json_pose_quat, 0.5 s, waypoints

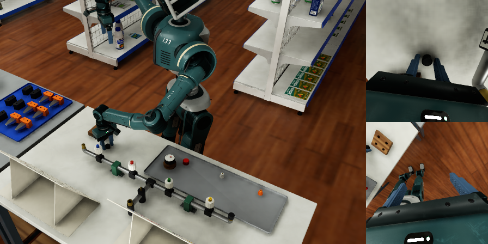R 300 -296 1226, 0 0 -100, 0 -100 0, 110. L 465 95 856, -1 -1 -100, 96 28 -2, 36. Base. Camera 721 1441 2127, -34 -68 -65, -90 44 1
{"right": {"position": [0.300, -0.296, 1.226], "rotation": [0.001, 1.000, 0.000, -0.002], "gripper": 0.110}, "left": {"position": [0.465, 0.095, 0.856], "rotation": [0.003, -0.600, -0.800, 0.008], "gripper": 0.036}, "base": [0.000, 0.000, 0.000]}

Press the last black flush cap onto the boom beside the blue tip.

{"right": {"rotation": [-0.001, 1.000, 0.000, 0.000]}, "left": {"position": [0.465, 0.095, 0.857], "gripper": 0.013}}
